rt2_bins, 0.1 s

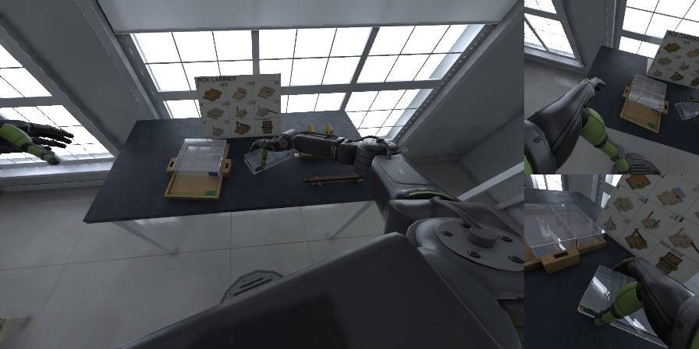R 618 -187 40, -1 35 -94, 98 18 5, 92, tips 16 -9 124, 20 99 126, 4 98 126, -13 98 121, -28 104 102. L 523 308 360, -6 -61 -79, -91 -29 29, 96, tips 15 35 107, 21 -129 108, 4 -129 109, -13 -130 105, -30 -123 86. Base. Camera 93 -24 660, 56 -20 -81, -34 -94 0

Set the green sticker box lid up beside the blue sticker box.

0 128 129 137 128 129 127 49 127 128 128 128 128 128 128 127 128 128 128 128 128 128 128 128 122 130 122 128 130 0 128 128 128 128 128 128 128 128 128 128 128 128 128 128 128 128 128 128
